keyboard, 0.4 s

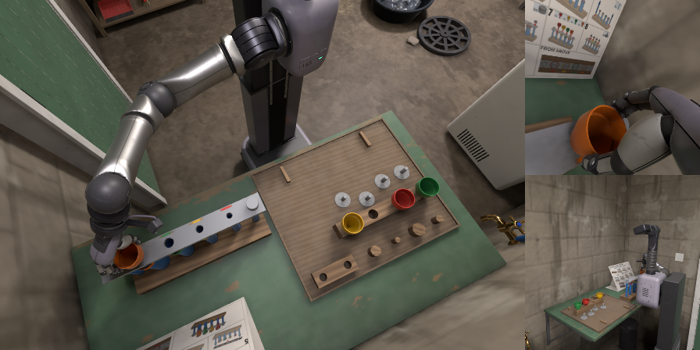R -325 622 51, 1 100 -1, -55 0 -84, 51, tips 11 8 105, 20 72 106, 5 71 105, -8 36 47. Base. Camera 869, -3 93 36, 100 3 0

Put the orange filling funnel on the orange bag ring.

> a1 f5 w1 x15 thumb 1 0 0
